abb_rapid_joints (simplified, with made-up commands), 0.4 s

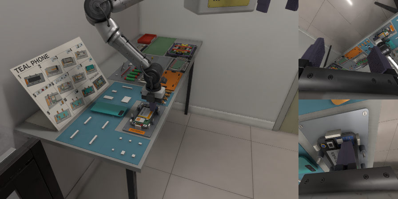R joints 36 74 -95 115 42 -49 95, 247 -394 835, 0 0 -100, 56 83 0, 0. L joints 99 8 -82 96 100 -99 90, 444 -66 1290, 0 0 -100, 0 -100 0, 94. Torso joints 490. Base. Camera 1007 -599 1413, -80 20 -56, 24 97 0
T_ROB_R: MoveAbsJ [35.9,73.9,-95.5,115.5,42.3,-49.1,95.2], v10, fine, tool0;
T_ROB_R: g_MoveTo 0.0;
T_ROB_L: MoveAbsJ [98.6,7.9,-81.5,96.0,99.6,-98.6,89.5], v10, fine, tool0;
T_ROB_L: g_MoveTo 94.0;
Set_torso [490.5];
Set_base [0.0,0.0,0.0];

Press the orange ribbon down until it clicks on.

T_ROB_R: MoveAbsJ [36.8,76.0,-95.0,118.1,43.4,-50.4,93.5], v50, fine, tool0;
T_ROB_R: g_MoveTo 40.0;
T_ROB_L: MoveAbsJ [98.6,7.9,-81.5,96.0,99.7,-98.6,89.5], v10, fine, tool0;
